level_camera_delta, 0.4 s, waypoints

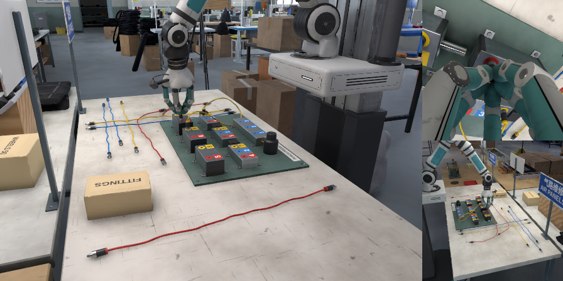R -104 339 1080, 2 99 14, 16 -15 98, 4, tips 0 -12 147, 12 -4 147, 6 7 145, -5 7 146, -11 -4 147. Base. Camera 437, 0 39 92, 100 0 0

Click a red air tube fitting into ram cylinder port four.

R504516501499500500496t500501500i498501499m491499497r509497496l502501499 B500500500
